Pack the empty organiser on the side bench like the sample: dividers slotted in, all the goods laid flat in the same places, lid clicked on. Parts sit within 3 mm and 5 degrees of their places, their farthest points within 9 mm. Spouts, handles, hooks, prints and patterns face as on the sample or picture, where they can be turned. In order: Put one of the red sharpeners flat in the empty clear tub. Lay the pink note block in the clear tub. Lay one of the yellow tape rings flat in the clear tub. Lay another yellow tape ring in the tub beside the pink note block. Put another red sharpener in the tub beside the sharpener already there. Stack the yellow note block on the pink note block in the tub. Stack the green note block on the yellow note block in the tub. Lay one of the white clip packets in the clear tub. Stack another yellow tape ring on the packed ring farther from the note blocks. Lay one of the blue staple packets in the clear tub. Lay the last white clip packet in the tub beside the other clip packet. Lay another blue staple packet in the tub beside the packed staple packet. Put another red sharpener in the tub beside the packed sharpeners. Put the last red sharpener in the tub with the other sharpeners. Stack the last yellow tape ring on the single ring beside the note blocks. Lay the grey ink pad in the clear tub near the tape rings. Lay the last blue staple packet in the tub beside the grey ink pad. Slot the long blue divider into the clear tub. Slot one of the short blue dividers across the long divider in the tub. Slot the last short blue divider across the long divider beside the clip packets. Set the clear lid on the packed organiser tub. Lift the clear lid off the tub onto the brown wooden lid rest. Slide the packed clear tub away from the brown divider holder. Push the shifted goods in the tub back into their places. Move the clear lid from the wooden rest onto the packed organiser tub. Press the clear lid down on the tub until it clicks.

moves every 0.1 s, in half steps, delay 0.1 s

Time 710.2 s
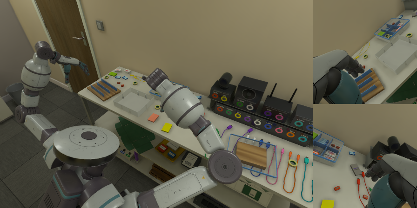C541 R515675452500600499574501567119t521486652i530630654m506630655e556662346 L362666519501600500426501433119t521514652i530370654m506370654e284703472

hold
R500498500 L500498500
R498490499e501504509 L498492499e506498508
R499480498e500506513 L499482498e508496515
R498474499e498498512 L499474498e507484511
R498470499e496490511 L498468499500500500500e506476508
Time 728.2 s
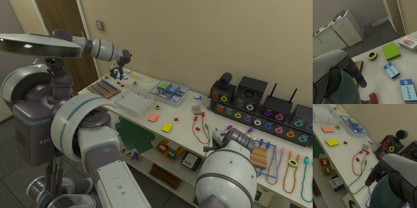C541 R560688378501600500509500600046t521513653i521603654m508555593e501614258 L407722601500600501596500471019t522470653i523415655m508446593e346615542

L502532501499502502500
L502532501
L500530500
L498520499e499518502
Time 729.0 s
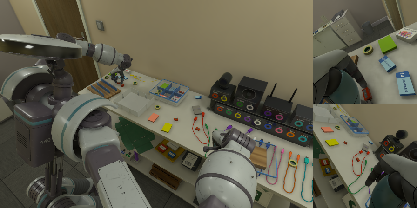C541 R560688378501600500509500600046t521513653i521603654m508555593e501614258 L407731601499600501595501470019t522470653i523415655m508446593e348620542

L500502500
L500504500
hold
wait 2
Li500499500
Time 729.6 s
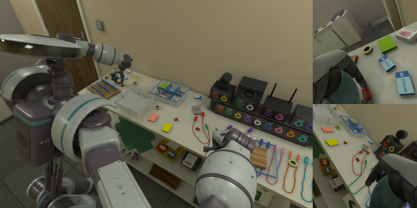C541 R560688378500600500509500600046t521513653i521603654m508555593e501614258 L407731601499600501595501470019t522470653i523415655m508446593e349621542

hold
L500500500
L500498500t499497500i500503500
Lt499493500i500505500
Lt499491500
Lt500496500i500505500
Lt500497500i500505500
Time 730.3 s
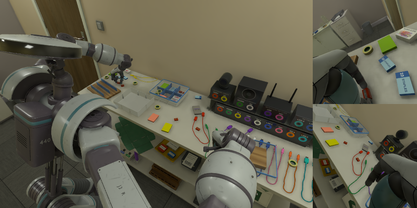C541 R560688378501600500509500600046t521513653i521603654m508555593e501614258 L407731601499600501595501470011t521463653i523419655m508446593e349620542

Lt501500500i500502500
Lt501497499i501502499m500500497
Lt501495499i501504499m500501496
hold
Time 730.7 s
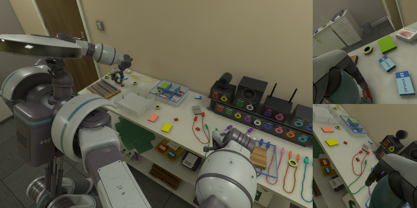C541 R560688378501600500509500600046t521513653i521603654m508555593e501614258 L407731601499600501595501470010t521463653i523420655m508446592e349620542

Lm500500496
hold
Lm500499497
hold
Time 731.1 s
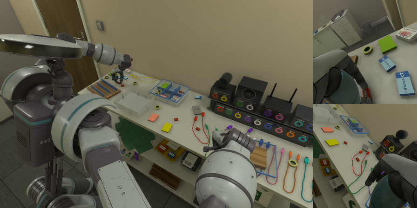C541 R560688378501600500509500600046t521513653i521603654m508555593e501614258 L407731601499600501595501470009t521463653i524421655m508445586e349620542

L500500500
L500496500
L500484500
L500468500
L500446500
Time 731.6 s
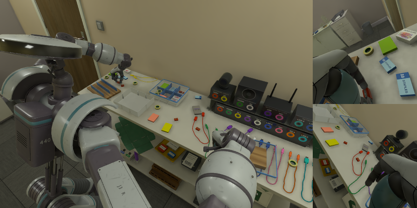C541 R560688378500600500509500600046t521513653i521603654m508555593e501614258 L407729601499600501595501470009t521463653i524421655m508445586e348620542

L502424499
L506418495500506500500
L510426488500518500500
L517444480500532500500
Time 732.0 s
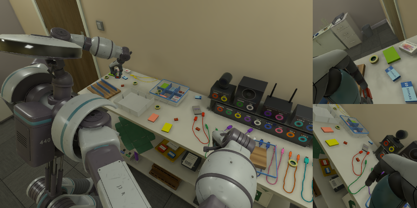C541 R560688378500600500509500600046t521513653i521603654m508555593e501614258 L408713601500600501594501467009t521463653i524421655m508445586e345611541

L528464471500548500500e467474492
L539482462498564499500
L546492453498576499500
L549498448500584500500
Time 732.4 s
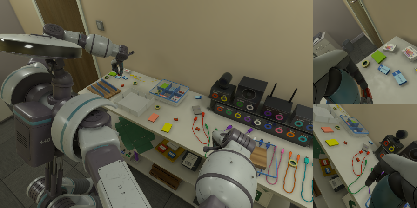C541 R560688378500600500509500600046t521513653i521603654m508555593e501614258 L414706594499600501574501433009t521463653i524421655m508445586e338605539

L550500446501586498500
L549500448499586498500e451496489
L549500448499586498500e449502489
L549502448499584498500
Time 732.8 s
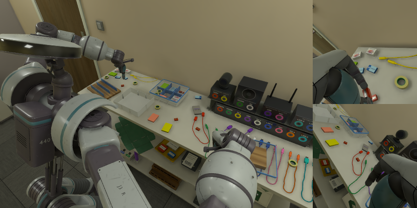C541 R560688378500600500509500600046t521513653i521603654m508555593e501614258 L425706582499600501519501402009t521463653i524421655m508445586e330601537

L549502448499584498500
L550500446497586497500
L550500446497586497500
L549500448499586496500
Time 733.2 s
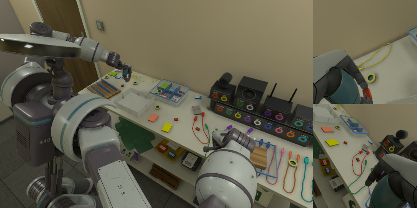C541 R560688378500600500509500600046t521513653i521603654m508555593e501614258 L436706571498600501458500409009t521463653i524421655m508445586e322600535

L549500450499586496500e501486496
L545500455497576497500e517476499
L536502463496560499500e538456499
L530500471496550499500e551442497
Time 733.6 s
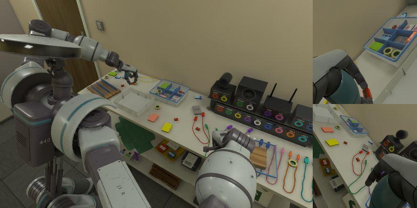C541 R560688378501600500509500600046t521513653i521603654m508555593e501614258 L446707561499600501414500448009t521463653i524421655m508445586e323597534

L527500473496546499500e556444496
L524500476499540498500e551458497
L523500480499536498500e529490503
L522500482498536499500
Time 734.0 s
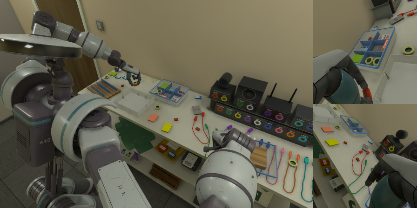C541 R560688378500600500509500600046t521513653i521603654m508555593e501614258 L451707555500600501402500478009t521463653i524421655m508445586e334586534

L520500481498536499500
L519502481500536500500
L525500472501546498500
L534500464499558498500
